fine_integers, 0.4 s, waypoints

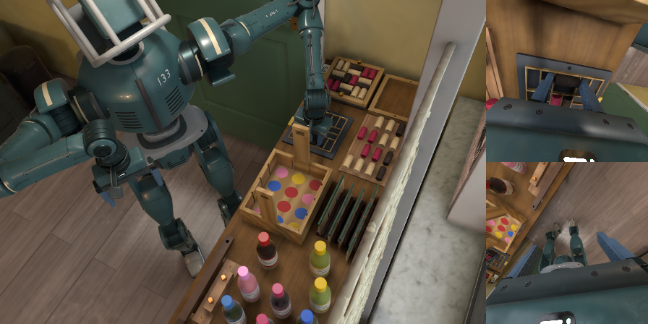R 333 -115 352, 0 0 -100, 0 -100 0, 110. L 205 431 34, -9 -4 -99, -81 -58 10, 51. Base. Camera 968 6 1221, -55 13 -82, 42 90 -13
33336,-11488,35162,-31412,6,1,11000,20547,43145,3419,27218,-14073,-1037,5109,0,0,0

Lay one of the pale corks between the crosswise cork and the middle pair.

33326,-11482,35169,-31410,8,-8,11000,21015,43514,5806,27580,-13299,-1002,5109,-6,8,0
